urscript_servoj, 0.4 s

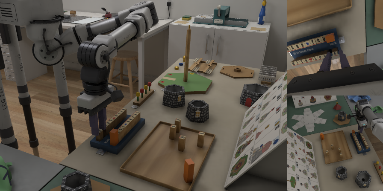R joints -42 107 86 132 75 81 -90, 556 -155 58, 0 0 -100, 0 -100 0, 26. Torso joints 519. Camera 987 -705 495, -41 80 -43, 89 46 0
servoj([-0.7276, 1.8644, 1.5071, 2.3010, 1.3044, 1.4199, -1.5627])
rq_move(195)
set_torso([0.519])

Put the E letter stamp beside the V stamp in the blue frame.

servoj([-0.7237, 1.8235, 1.4371, 2.2866, 1.2885, 1.5040, -1.0177])
